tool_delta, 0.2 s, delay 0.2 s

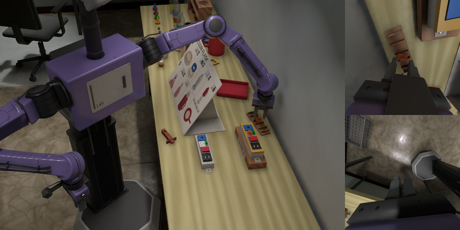R -318 1042 699, 0 100 -1, -68 0 74, 13. L 419 1126 1261, 2 99 10, -97 0 24, 32. Base. Camera 1185, 0 67 75, 100 0 0

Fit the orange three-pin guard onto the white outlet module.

R500500500500500500500 L501500518500500500500 B500500500
